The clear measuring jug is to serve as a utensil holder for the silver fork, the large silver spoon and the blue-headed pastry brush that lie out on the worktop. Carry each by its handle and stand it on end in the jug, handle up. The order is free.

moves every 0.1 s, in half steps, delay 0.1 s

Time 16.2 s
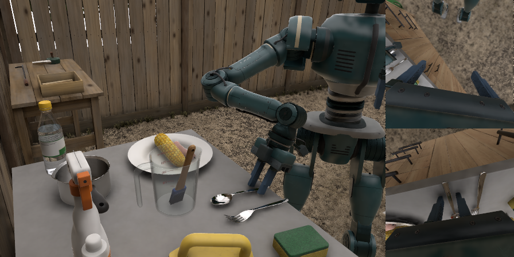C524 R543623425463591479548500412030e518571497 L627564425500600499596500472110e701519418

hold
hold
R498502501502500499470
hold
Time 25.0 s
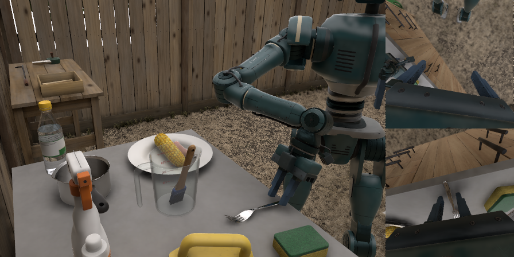C524 R553621411463591480547500412030e526567480 L627564425500600499596500472110e701519418

R498514499
hold
hold
R498502501500498500500
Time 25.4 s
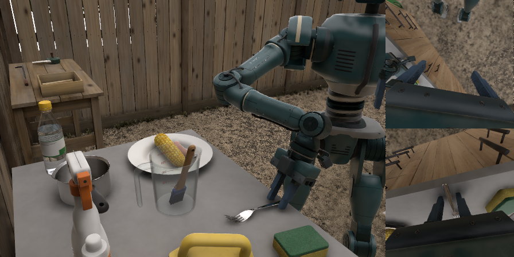C524 R553623411463591480547500412030e527568480 L627564425500600499596500472110e701519418

hold
hold
R500502500500500500470
hold
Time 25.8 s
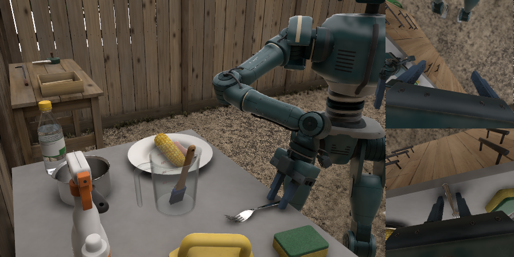C524 R553623411463591480548500412030e526568480 L627564425500600499596500472110e701519418

R499502502
hold
R499502502
hold
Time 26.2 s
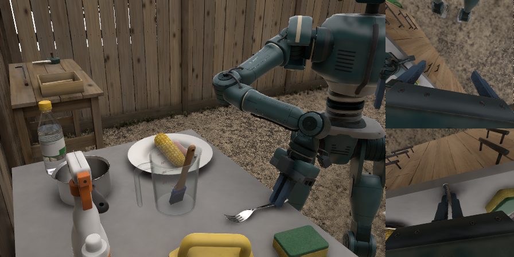C524 R553623411463591479548499412009e526568480 L627564425500600499596500472110e701519418

R502488499500502500500
R502464499499502498500
R503434497498504492500
R504412499496510487500
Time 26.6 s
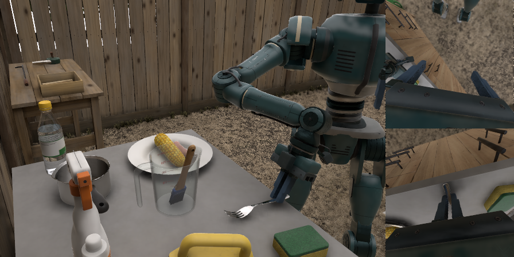C524 R553618411464591480547499412009e526567480 L627564425500600499596500472110e701519418

R502398499496516478500
R500390500493520469500
R494382500490526461500
R489380499489530455500
